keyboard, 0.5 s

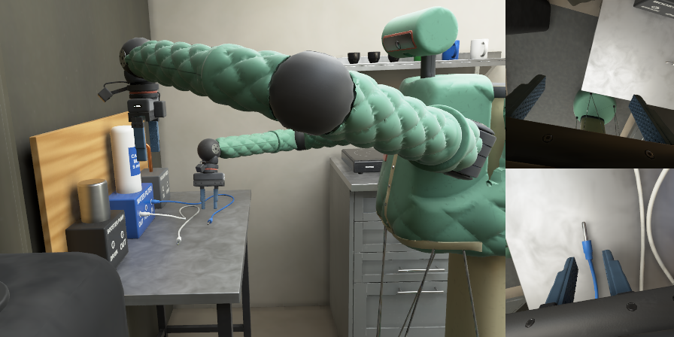R -178 463 1544, -2 95 -31, -100 0 5, 34. L -246 160 991, 0 100 0, 2 0 100, 110. Base. Camera 523, -1 21 98, 100 4 0

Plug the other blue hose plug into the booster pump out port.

R> d3 f3
